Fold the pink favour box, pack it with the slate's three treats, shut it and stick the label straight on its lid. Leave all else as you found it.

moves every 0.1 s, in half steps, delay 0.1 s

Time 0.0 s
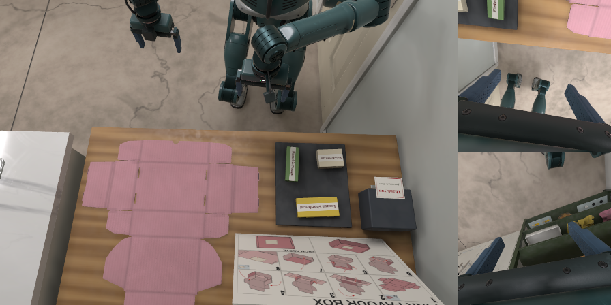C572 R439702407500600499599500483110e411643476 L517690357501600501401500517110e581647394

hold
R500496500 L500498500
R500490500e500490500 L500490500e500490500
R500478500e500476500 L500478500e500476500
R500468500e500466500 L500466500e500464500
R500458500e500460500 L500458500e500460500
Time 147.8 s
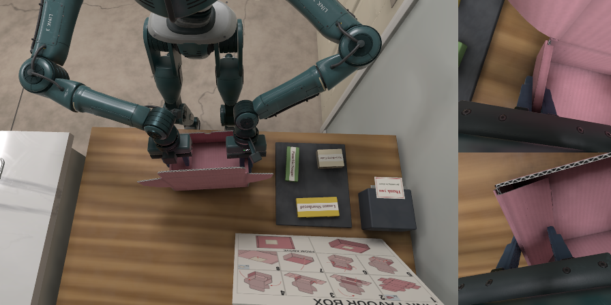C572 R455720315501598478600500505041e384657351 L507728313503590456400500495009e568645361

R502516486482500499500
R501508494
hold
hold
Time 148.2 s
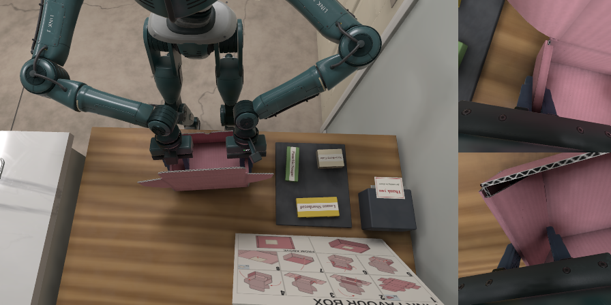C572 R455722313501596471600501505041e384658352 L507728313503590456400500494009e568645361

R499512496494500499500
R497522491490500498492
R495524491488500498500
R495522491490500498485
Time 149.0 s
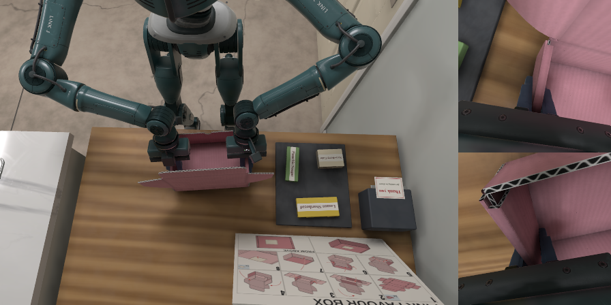C572 R452726311502593463600500505015e380660353 L507728313503590456400501494009e568645361

R494498499500500500500
hold
hold
R500500498500500500495
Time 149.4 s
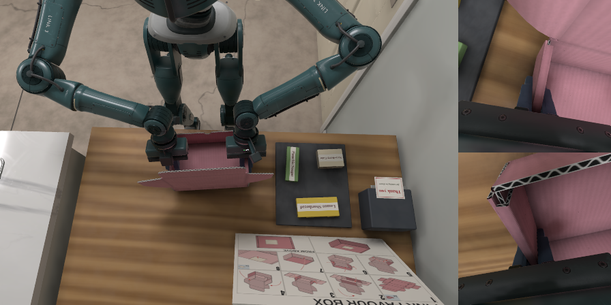C572 R451726311502593463600500505010e380660353 L507728313503590456400500495009e568645361

R500500498500500500495
R500498498500500498495
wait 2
R500506498492500499508
R501514496486500498500
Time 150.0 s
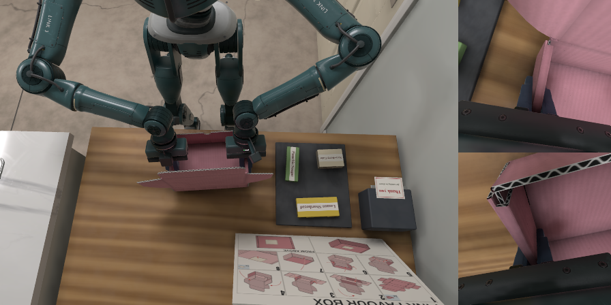C572 R451726311501593462600501506009e380660353 L507728312503590456400500494009e568646361

R500518498488500498500
R500524500
R500528502
R500530502
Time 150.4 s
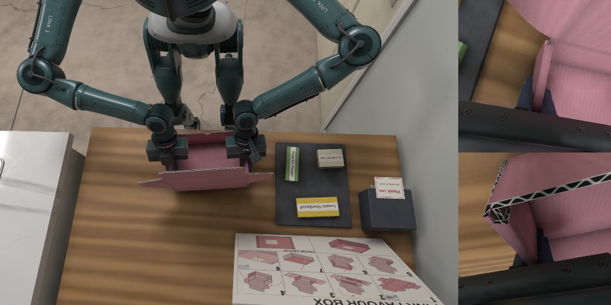C572 R451727310502590456600501506009e379661354 L507728313503590456400500494009e568646361

R500532502
R500534502
R500532502500502500508
R500532502
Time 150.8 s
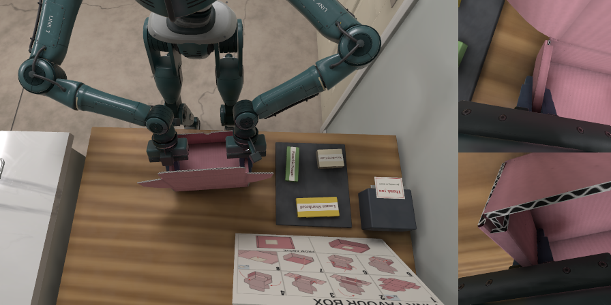C572 R451728310502590457600500506010e380661354 L507728313503590456400500494009e568646361

hold
hold
hold
hold
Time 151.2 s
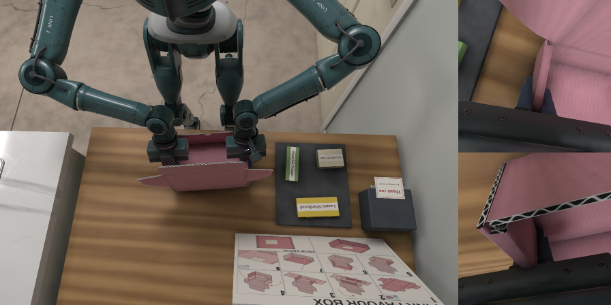C572 R451729310502590457600500506010e380661354 L507728313503590456400500494009e568646361

hold
hold
hold
R500526500498500500510 L498502500500502500523
R500522500498500500516
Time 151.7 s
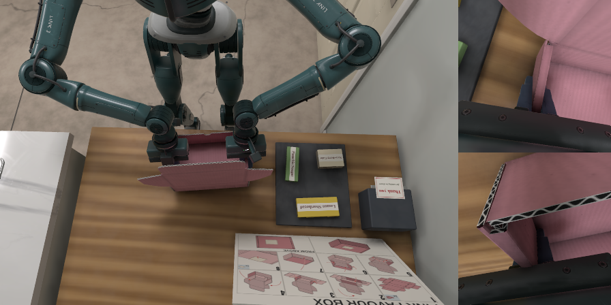C572 R451729310502591458600500506014e380661354 L507728313503590456400500494011e568646361

R498518500
R498514500496502499506
R498508500
R498504500496502501503
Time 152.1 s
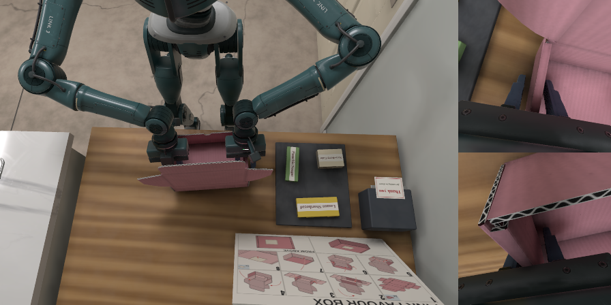C572 R451728310503591458600499506029e379661354 L506728313503590456400500495032e568646361

R498498500
R500494500
hold
hold
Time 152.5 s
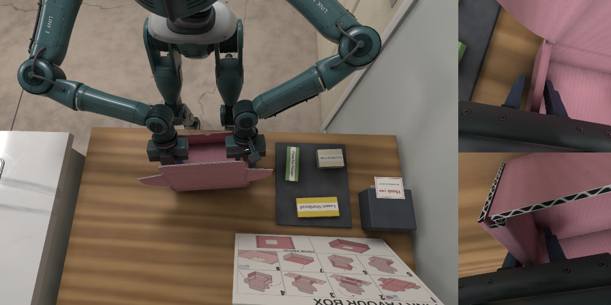C572 R451727310502590456600500505032e379661354 L507728313503590456400500495032e568646361

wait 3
L500502498
hold
hold
R498474512 L500478510
R498448524504498501500 L498452524502500500500
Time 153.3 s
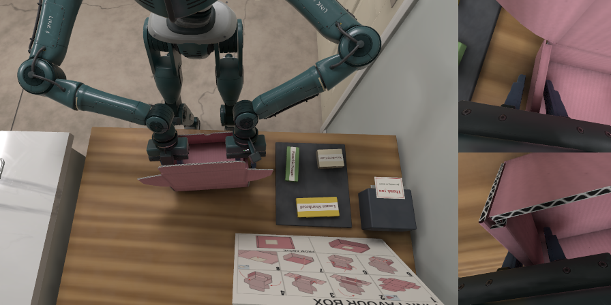C572 R451727310502590456600500505032e379660354 L507728313503590456400500495032e569645361

R500424528512498500500 L497430532510500502500
R498416528522500499500 L501424533518496503503e513450508
R483418522527508498500 L510428530524488504500e515454510
R465426517527520494503 L522440526524478504510e518466515
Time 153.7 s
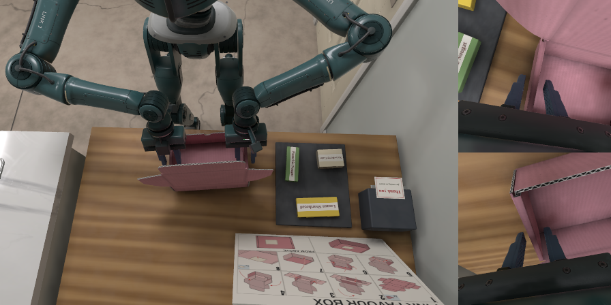C572 R451711316503594466600499505032e376651352 L507713319502593464400499493035e572636364

R443432514528536488500 L549460522521456507500e530482529
R424434509527552484500e468484513 L574476517519436511511e538490542
R414438505525560484500e437482531 L591492512516422513500e542498553
R410442504523562481503 L597500503514416514513e542504553
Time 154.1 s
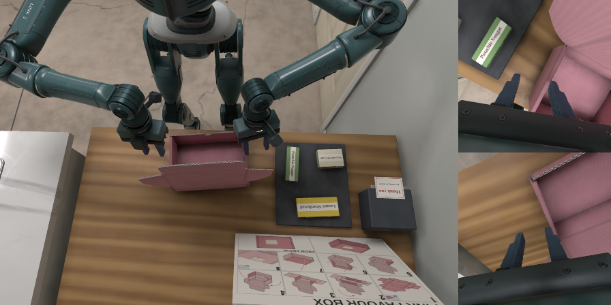C572 R438697318503599484597493475035e364647357 L518705324506598479409496458055e580634372

R409442502523564481500 L597502485512414514500e532504543
R411446502523564483500 L597504464510416512510e518504525
R411446501523564483500 L589504437511426510500e500502498
R417450499521560485500 L578504415509436507505e484502473
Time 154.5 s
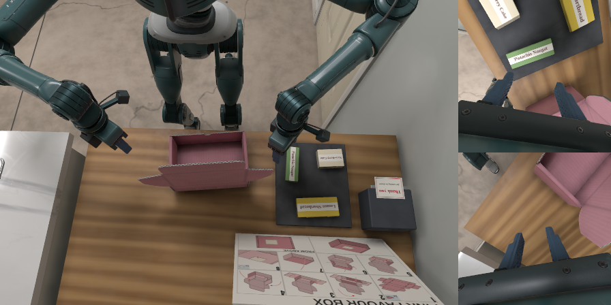C572 R419685319512599496573489433038e351643366 L538706319505599491451495413073e583634378

R447468500514538490500 L562504400507448507500e467502452
R482488501507512497503 L553504395505456507505
R500500500502500500500 L548508396503462505500
L545516404504466503500
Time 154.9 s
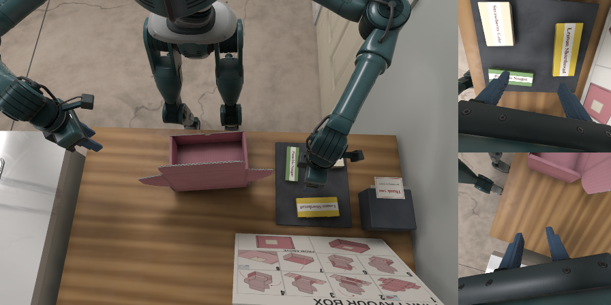C572 R410679319518598501556491417041e347641369 L552707299502600498487498401083e575636367

L531534428502476502500
L517554454500486502500
L509546479
L501522492
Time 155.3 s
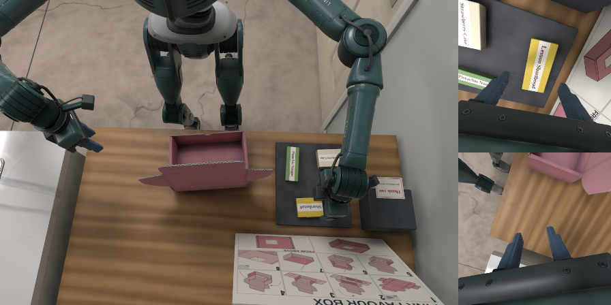C572 R410679319517598501556491417041e347641369 L558715286500600500504500400083e565642358

hold
hold
hold
hold
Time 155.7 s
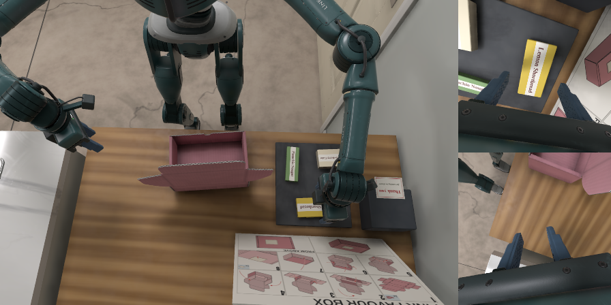C572 R410679319517598501556491418041e347641369 L558716285500600500503500400083e565642358

L502520500
L504540499
L502546498
L500538498
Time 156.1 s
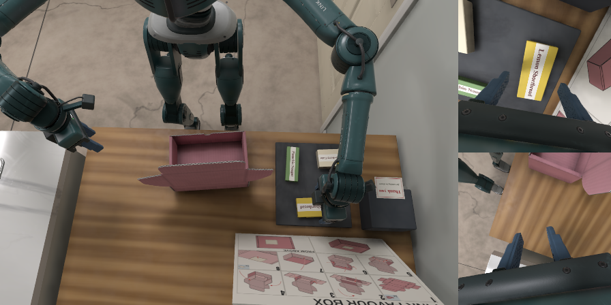C572 R410679319517598501556491418041e347641369 L559721285500600500503500400083e563645357

L500534500
L500532500
L500520500
hold
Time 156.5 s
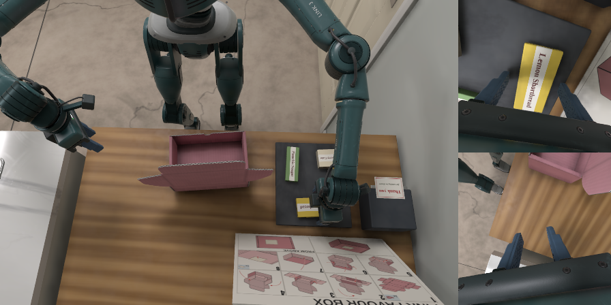C572 R410679319517598501556491418041e347641369 L559728285500600500503500400083e561648356

hold
L502500500500500500497
hold
L500500500500500500497
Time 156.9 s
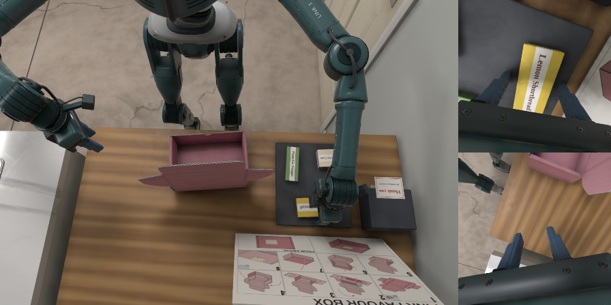C572 R410679319517598501556491418041e347641369 L559728285500600500503500400080e561648356

hold
L500500500500500500497
hold
L500500500500500500497
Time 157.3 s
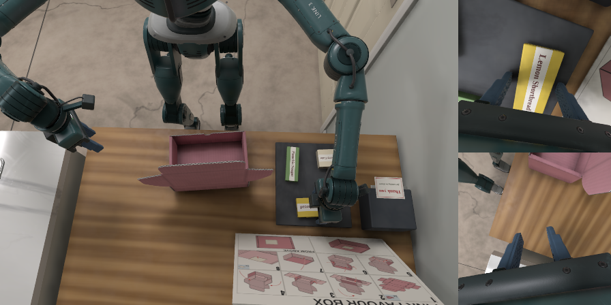C572 R410679319517598501556491418041e347641369 L559728285500600500503500400075e561648356

hold
L500500500500500500497
hold
L500500500500500500497
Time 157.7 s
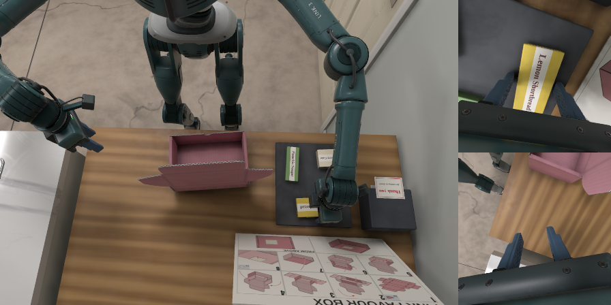C572 R410679319517598501556491418041e347641369 L559728285500600500503500400069e561648356

hold
L500500500500500500497
hold
L500500500500500500497
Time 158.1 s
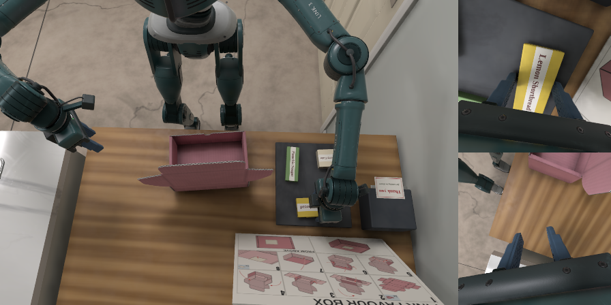C572 R410679319517598501556491418041e347641369 L559728285500600500503500400063e561648356

hold
L500500500500500500497
hold
L500500500500500500497
